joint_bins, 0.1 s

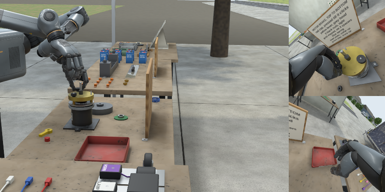R joints 127 68 -120 100 89 -57 71, 672 -224 292, 1 0 -100, 97 -25 0, 33, tips 17 22 123, 26 71 125, 6 72 125, -13 41 67. L joints 109 49 -98 124 76 -90 133, 516 33 166, 0 0 -100, -80 -60 0, 17, tips 17 -29 123, 25 -64 124, 6 -61 125, -13 -40 65. Torso joints 542. Base. Camera 1489 -1343 591, -40 87 -27, 91 42 1

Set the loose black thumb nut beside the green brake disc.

128 128 128 128 128 128 128 87 128 128 128 128 128 128 128 128 128 128 128 128 128 127 128 127 129 127 129 5 128 126 127 128 129 127 128 128 128 128 128 127 128 128 128 128
